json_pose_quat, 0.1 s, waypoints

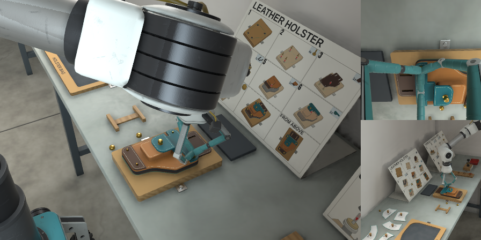R 471 -221 26, 0 0 -100, -87 50 0, 0, tips 0 -4 166, 4 3 167, -5 3 167. Base. Camera 133 -782 704, 36 67 -64, 88 -47 0
{"arm": {"position": [0.471, -0.221, 0.026], "rotation": [0.001, -0.502, 0.865, 0.001], "gripper": 0.000, "thumb": [0.000, -0.004, 0.166], "index": [0.004, 0.003, 0.167], "middle": [-0.005, 0.003, 0.167]}, "base": [0.000, 0.000, 0.000]}

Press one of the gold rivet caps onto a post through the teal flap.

{"arm": {"position": [0.469, -0.221, 0.012], "rotation": [0.000, -0.502, 0.865, -0.002], "thumb": [0.000, 0.002, 0.163], "index": [-0.004, -0.002, 0.163], "middle": [0.002, -0.002, 0.163]}}
